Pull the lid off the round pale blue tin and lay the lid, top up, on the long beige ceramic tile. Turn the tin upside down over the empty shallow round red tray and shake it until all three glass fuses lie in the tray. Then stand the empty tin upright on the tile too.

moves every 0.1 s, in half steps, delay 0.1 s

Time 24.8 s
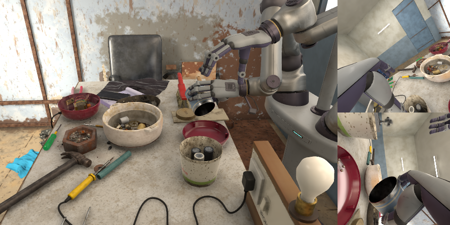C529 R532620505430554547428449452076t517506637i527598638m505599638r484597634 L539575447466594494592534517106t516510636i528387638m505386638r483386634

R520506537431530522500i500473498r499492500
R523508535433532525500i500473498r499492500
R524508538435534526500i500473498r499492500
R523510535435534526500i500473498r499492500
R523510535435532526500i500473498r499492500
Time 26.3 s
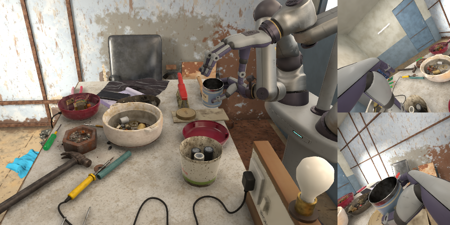C529 R548628531411545504497485599076t517506637i527598638m506600638r484597634 L539575447466594494592534517106t516510636i528387638m506386638r483386634

R509526512479512508500i500473498r499492500
R505544508486506503500i500473498r499492499
R501546503i500473498r499492499
R500538500i500473498r499492500
R500522500500500500500i500473498r499492500
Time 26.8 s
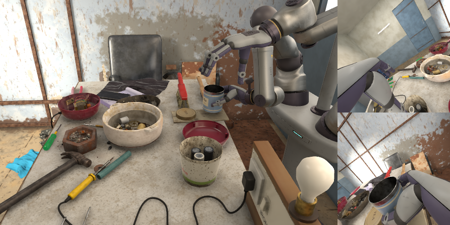C529 R550638534409541505505500600076t517506637i527598638m505600638r484597634 L539575447466594494592534517106t516510636i528387638m505386638r483386634

Ri500473498r499492500
Ri500473498r499492500
Ri500473498r499492500
Ri500473498r499492500
R501504498i500473498r499492500
R501508498i500473498r499492500
R502510497i500473498r499492500
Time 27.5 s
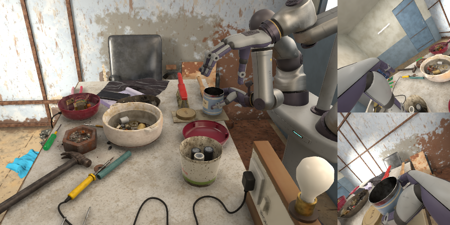C529 R550639534409541505505500600076t516506637i527598638m506600638r484597634 L539575447466594494592534517106t516510636i528387638m506386638r483386634

R499510497i500473498r499492500
R499510497i500473498r498492500
R500510500i500473498r498492500
R500510500i500473498r498492500
R500510500i500473498r498492500
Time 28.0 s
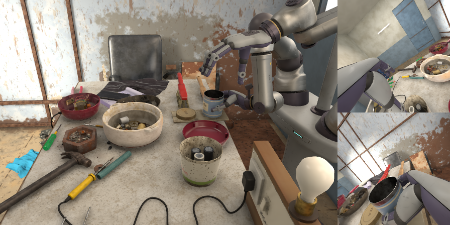C529 R550642533409541505505500600076t516506637i527598638m506600638r484597634 L539575447466594494592534517106t516510636i528387638m506386638r483386634

R500510500i500473498r498492500
R500498500i500473498r498492500
Ri500473498r498492500
Ri500473498r498492499
Ri500473498r498492499
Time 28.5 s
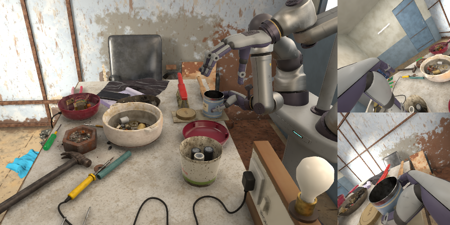C529 R550643533409541505505500600076t517506637i527598638m505599638r484597634 L539575447466594494592534517106t516510636i528387638m506386638r483386634

Ri500473498r498492500
Ri500473498r498492500
Rt500530497i501485500m500489499r499495500
Rt500503500i500499500m500499500r500499500
Rt500499500i500501500m500501500r500501500
Rt500499500i500502500m500502500r500502500
Rt500499500i500502500m500502500r500503500
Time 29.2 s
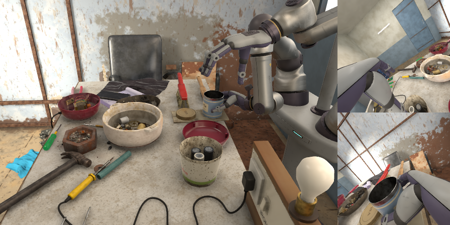C529 R550643533409541505505500600081t517503637i527600638m506601638r484598634 L539575447466594494592534517106t516510636i528387638m506386638r483386634

Rt500499500i500502500m500503500r500503500
Rt500491500i501508500m500507500r499508500
Rt500489500i501509500m500510500r499510500
Rt500492500i501508500m500507500
Rm500502500
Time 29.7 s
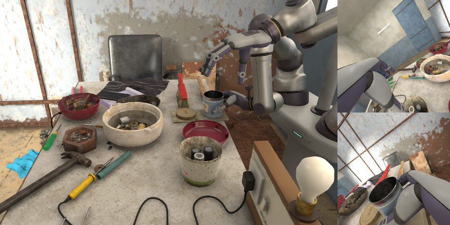C529 R550643533409541505505500600102t517492637i528610638m506611638r483609634 L539575447466594494592534517106t516510636i528387638m506386638r483386634

R508494498t500497499i500505499m500504500r499506500
R524484498t500496499m500505500r499506500
R542466497
R551442496
R549422497
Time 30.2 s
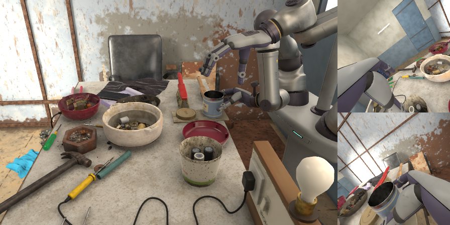C529 R557637532409541504505500600105t517488636i528615637m506615638r482615634 L539575447466594494592534517106t516510636i528387638m505386638r483386634

R533410499
R524406498
R519412500
R514430499
R510448499
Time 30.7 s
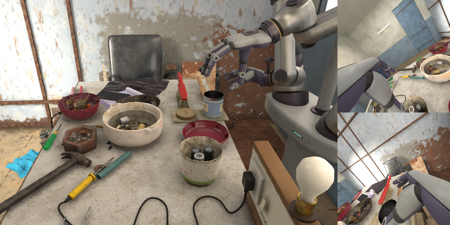C529 R565612532409542504505500600105t517488636i528615637m506616638r482616634 L539575447466594494592534517106t516510636i528387638m506386638r483386634

R505470499
R500488500
hold
hold
R500500500
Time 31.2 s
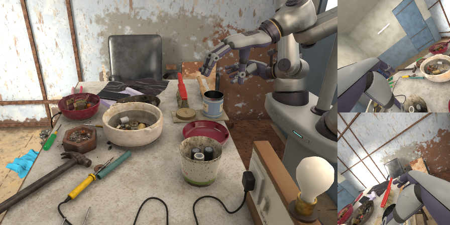C529 R566608532409541505505500600105t517488636i528615637m505616638r482616634 L539575447466594494592534517106t516510636i528387638m506386638r483386634

hold
hold
hold
hold
hold
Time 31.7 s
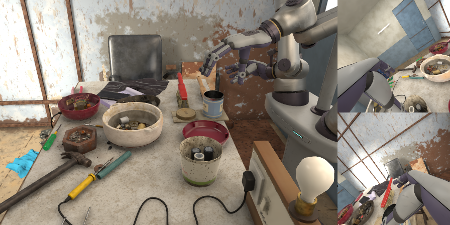C529 R566608532409541505505500600105t517488636i528615637m505616638r482616634 L539575447466594494592534517106t516510636i528387638m505386638r483386634

done
